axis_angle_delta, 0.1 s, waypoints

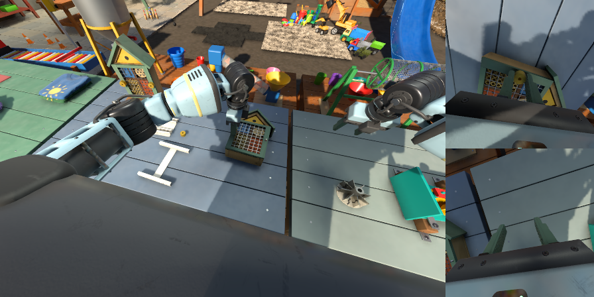R 635 -312 138, 35 -3 -94, -6 -100 1, 59. L 581 80 83, 0 0 -100, 100 5 0, 23. Base. Head 15 56. Camera 185 19 532, 54 15 -83, 26 -97 0

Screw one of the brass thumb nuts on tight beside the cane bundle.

right position: 0.0 0.0 0.0
left position: 0.0 0.0 -0.3; gripper: 0.0
base: 0.0 0.0 0.0
head: 0.1 -0.8
